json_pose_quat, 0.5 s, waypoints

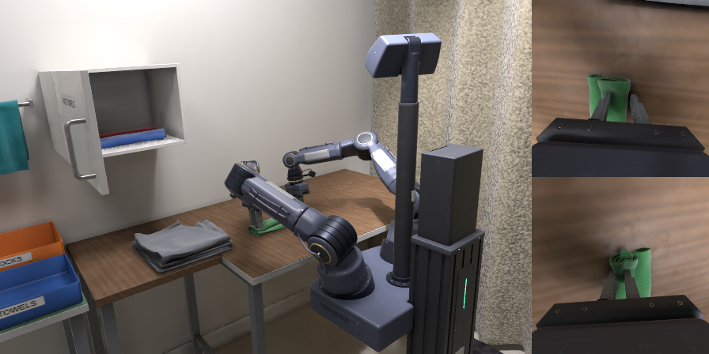R 560 -111 25, -19 1 -98, -98 5 19, 14. L 568 112 25, -15 1 -99, 99 -3 -15, 35. Base. Camera -684 951 665, 78 -56 -28, -59 -80 -6
{"right": {"position": [0.560, -0.111, 0.025], "rotation": [0.068, 0.685, -0.722, -0.070], "gripper": 0.014}, "left": {"position": [0.568, 0.112, 0.025], "rotation": [0.057, -0.715, -0.695, 0.051], "gripper": 0.035}, "base": [0.000, 0.000, 0.000]}

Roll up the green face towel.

{"right": {"position": [0.560, -0.112, 0.022], "rotation": [0.065, 0.684, -0.723, -0.070], "gripper": 0.011}, "left": {"position": [0.568, 0.112, 0.023], "rotation": [0.064, -0.715, -0.694, 0.058], "gripper": 0.032}, "base": [0.000, -0.001, -0.001]}
